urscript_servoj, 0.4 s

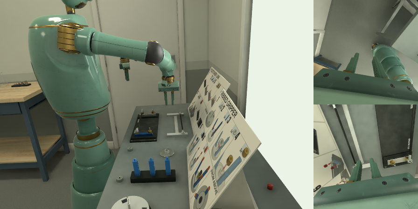R joints 79 17 -103 81 -125 85 -30, 465 -70 109, 0 0 -100, -95 31 0, 24. L joints 54 90 -75 123 101 -84 59, 301 422 172, 0 0 -100, 0 -100 0, 40. Torso joints 463. Base. Camera 126 -1168 508, 22 92 -33, 96 -26 -8
servoj([1.3736, 0.3005, -1.7980, 1.4064, -2.1863, 1.4832, -0.5214]) # right
rq_move(200) # right
servoj([0.9456, 1.5679, -1.3065, 2.1433, 1.7608, -1.4639, 1.0351]) # left
rq_move(162) # left
set_torso([0.463])
set_base([0.000, 0.000, 0.0000])

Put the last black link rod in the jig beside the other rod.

servoj([1.2885, 0.1943, -1.7858, 1.0140, -2.1071, 1.3853, -0.7633]) # right
